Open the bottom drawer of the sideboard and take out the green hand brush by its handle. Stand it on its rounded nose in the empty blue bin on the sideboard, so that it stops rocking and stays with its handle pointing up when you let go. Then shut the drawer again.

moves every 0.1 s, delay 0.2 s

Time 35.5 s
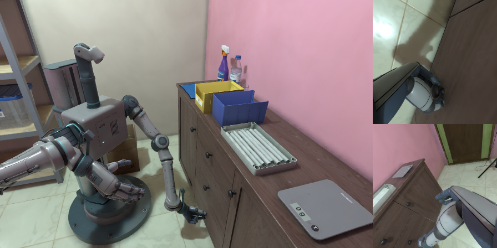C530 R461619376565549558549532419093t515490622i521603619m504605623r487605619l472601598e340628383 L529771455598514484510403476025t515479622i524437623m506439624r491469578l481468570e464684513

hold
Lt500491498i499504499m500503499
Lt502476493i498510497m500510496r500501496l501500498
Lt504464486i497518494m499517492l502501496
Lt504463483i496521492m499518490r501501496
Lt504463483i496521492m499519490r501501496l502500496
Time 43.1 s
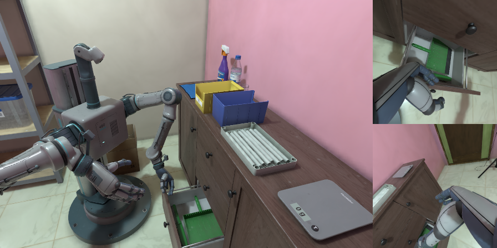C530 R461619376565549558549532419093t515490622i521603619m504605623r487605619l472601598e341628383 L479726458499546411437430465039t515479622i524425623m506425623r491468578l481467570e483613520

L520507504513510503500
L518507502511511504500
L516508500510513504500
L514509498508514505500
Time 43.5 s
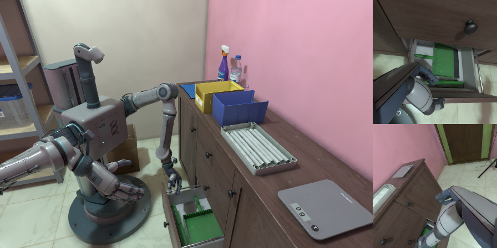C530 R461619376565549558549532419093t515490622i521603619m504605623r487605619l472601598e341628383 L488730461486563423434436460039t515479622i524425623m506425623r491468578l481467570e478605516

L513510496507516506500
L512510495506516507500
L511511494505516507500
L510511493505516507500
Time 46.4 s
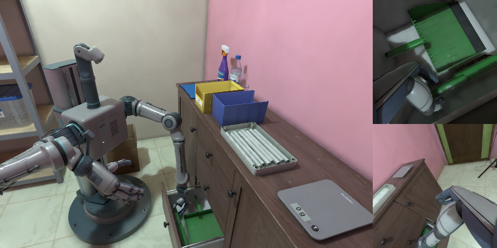C530 R461619376565549558549532419093t515490622i521603619m504605623r487605619l472601598e341628383 L490775463443568454432429481039t515479622i524425623m506425623r491468578l481467570e483646511

hold
Lt499503501
Lt499504501
Lt499498501i500506500m500506500
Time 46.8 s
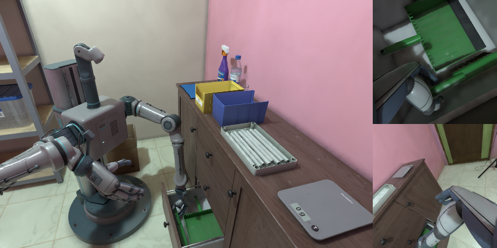C530 R461619376565549558549532419093t515490622i521603619m504605623r487605619l472601598e341628383 L489777462443568454432429481037t515477621i524425623m506425623r491468578l481467570e482648510

hold
Lt500497501i500506500m500506500
Lt500497500i500506500m500506500
Lt500496500i500506500m500506500
Lt500496500i500506500m500506500
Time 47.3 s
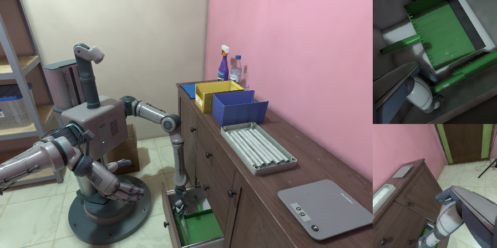C530 R461619376565549558549532419093t515490622i521603619m504605623r487605619l472601598e341628383 L488777462443568454432429481027t515474622i524432623m506431623r491468578l481467570e482648510

Lt500501500i500506499m500506500
Li500505499m500506500
Li500501500m500506500
Li500499500m500506500
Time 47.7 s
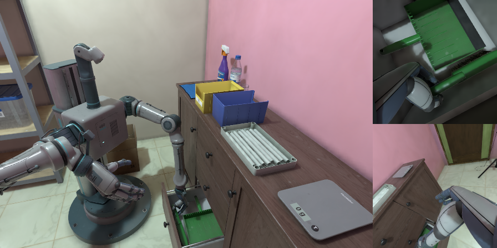C530 R461619376565549558549532419093t515490622i521603619m504605623r487605619l472601598e341628383 L488777462443568454432429481019t515473622i524438623m506439623r491468578l481467570e482648510

Lm500506500
Lt500492498i499504499m500503498l501500500
Lt502478492i498512497m499509494r500501496l501501498
Lt504466484i497518494m498515490l502501496
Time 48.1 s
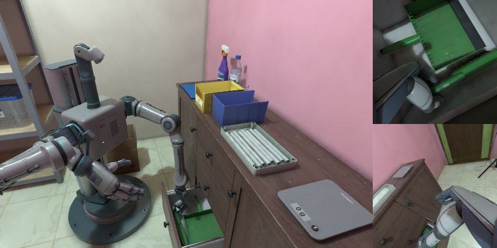C530 R461619376565549558549532419093t515490622i521603619m504605623r487605619l472601598e341628383 L488777462443568454432429481017t515474622i524437623m506446624r491468578l481467570e482648510

Lt505465482i497519493m498516490r500501496
Lt504467484i497519493m498514492r500501496l502500496
L501499500r500501496l501501496
L502494501r500501496l501501496
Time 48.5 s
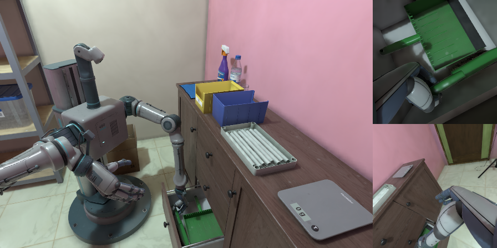C530 R461619376565549558549532419093t515490622i521603619m504605623r487605619l472601598e341628383 L488777462443568454432429481008t516468620i523441622m507449620r491469574l483468566e482648510

L502488501r500501496l501501496
L502485501r500501496l501500496
L503483500r500501496
L503480501t502469485i498520493m498512493r500500496l501500498
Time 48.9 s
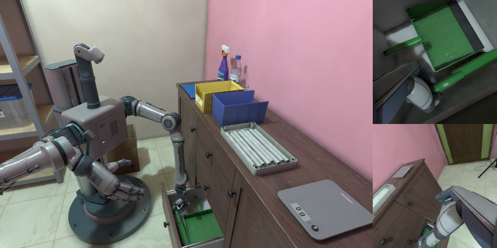C530 R461619376565549558549532419093t515490622i521603619m504605623r487605619l472601598e341628383 L489774462443568454432429481008t516468620i522440622m507449620r492470569l483470561e483645510

L503477501r500500496l500500498
L504472501
L505467501
L505464501
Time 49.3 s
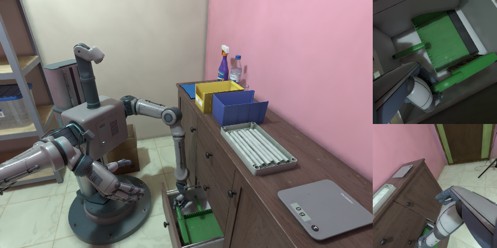C530 R461619376565549558549532419093t515490622i521603619m504605623r487605619l472601598e341628383 L490764462443568454432429481008t517468620i523439623m506450620r492470565l483470557e484637510

L504466501
L504472500t501469485m499511495r500501499
L503479500
L501489501
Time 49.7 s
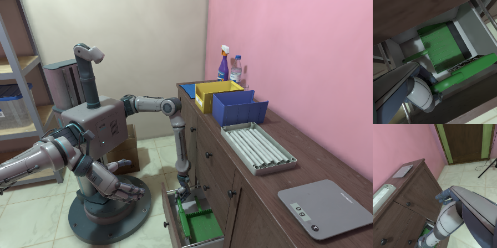C530 R461619376565549558549532419093t515490622i521603619m504605623r487605619l472601598e341628383 L492750463443568454432430481008t516468620i523439623m506450620r492470564l482470556e483623512

hold
hold
hold
L500499500499500500500
R500496500e500496500 L500496500e502497505
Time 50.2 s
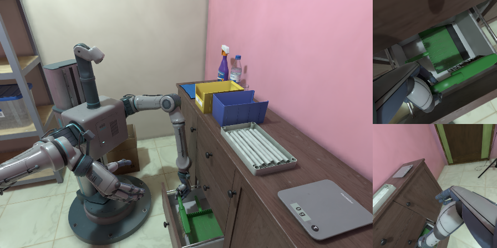C530 R461619376565549558549532419093t515490622i521603619m504605623r487605619l472601598e341628383 L493746463443568454432429481007t515468620i523439623m503451621r492471563l482470556e482618513

R500490500e500489500 L500490500e502491504
R500483500e500482500 L500483499t501469485i497522492m502509494e501484502
R500478500e501479500 L500477499e500478501
R500474500e502478500 L500474500e499475501
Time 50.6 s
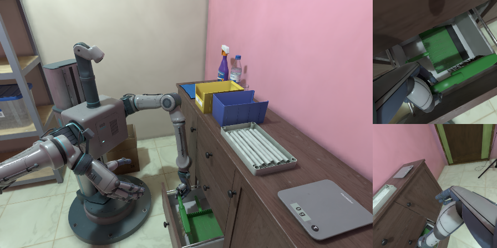C530 R461617376565549558549532419093t515490622i521603619m504605623r487605619l472601598e341626383 L493744463443568454432429481007t515468620i523439623m503451621r492471563l482470556e483616514

R500478500e501480500 L500478500t501470486i500524492m502508495e500478502
R500481500e500481500 L500480500e501481502
R500482500e500481500 L501481500e501481501
R500479501e500479500 L501478500e500479501
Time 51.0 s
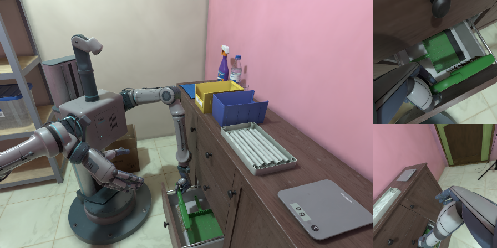C530 R461606376565549558549532419093t515490622i521603619m504605623r487605619l472601598e341617383 L492733463443568454432429481007t515467620i519438623m502451620r492471563l482470556e482606514

R500480501e500480500 L500480500e501480501
R500478500e500479500 L500479500e501479502
R500480499e499479500 L500479500t500470486i501524491e501480502
R499480500e499480500 L500479500e501480501
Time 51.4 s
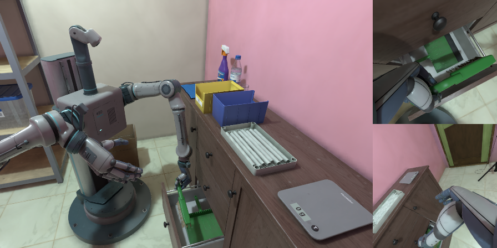C530 R461598376565549558549532419093t515490622i521603619m504605623r487605619l472601598e341608383 L493725463443568454432429481008t514467620i518438622m502451620r492471563l482470556e482597514

R499481500e499480500 L500481500e501481501
R500484500e498480500 L500484500t503468485i493515495e502484501
R500490500e498486501 L500490500t505467484i492512495
R500497500 Lt506466484i493514494
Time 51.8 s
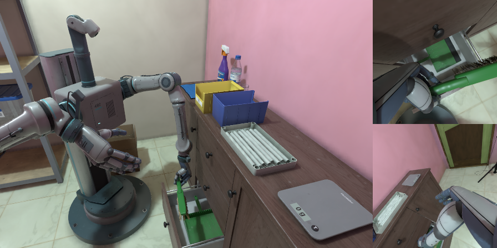C530 R461589376565549558549532419093t515490622i521603619m504605623r487605619l472601598e341599383 L493716463443568454432429481007t510470620i529445621m502451620r492471563l482469556e482589514

Lt506468485i496519493
Li497521492m503510495
hold
Lt504470486i498523491
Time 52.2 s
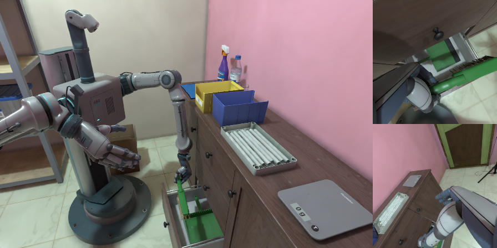C530 R461587376565549558549532419093t515490622i521603619m504605623r487605619l472601598e340595383 L493713463443568454432429481007t511467620i522439622m502450621r492471563l482470556e483586514

L498496499499501500500
L495487498499503501500
L490476496500506502500
L486463494500510503500t506468485
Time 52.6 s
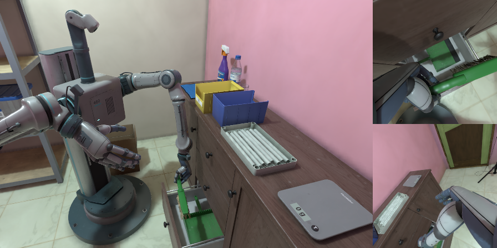C530 R461587376565549558549532419093t515490622i521603619m504605623r487605619l472601598e340595383 L492713463442567454432429482007t511468620i525441622m502450621r492471563l482470556e483586514

L483456493500513503500
L484453493501514503500
L485452494502514504500
L487452495503514503500
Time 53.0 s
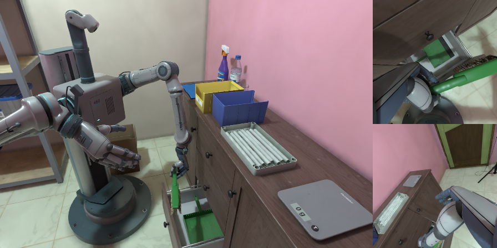C530 R461586376565549558549532419093t515490622i521603619m504605623r487605619l472601598e340595383 L486698461434566463432427490007t511468620i526442622m502450621r492471563l482470556e479574515

L489452496503515502500
L490452497504515502500t506468484i494522491m503510494
L492452497505514502500e483478507
L495452498505514501500e484481506
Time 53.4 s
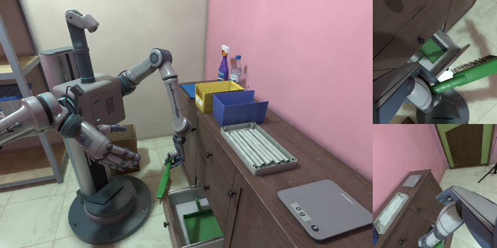C530 R461586376565549558549532419093t515490622i521603619m504605623r487605619l472601598e340595383 L480678460426565481434425501007t512468620i526442622m502450621r492471563l482470556e470560516

L497452499506515500500t506470486m502509495e483482505
L498452501507515499500
L500452501508514499500
L502453502508514499500
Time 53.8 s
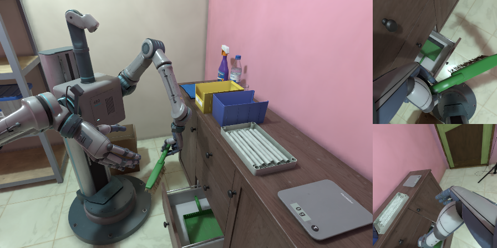C530 R461586376565549558549532419093t515490622i521603619m504605623r487605619l472601598e340595383 L477657460424565503435424508007t513467620i520439622m502450621r493471562l482470556e462550518

L504453503509515498500
L505453504510515497500t503471486m503509495
L506453504510515496500
L506454505510515496500
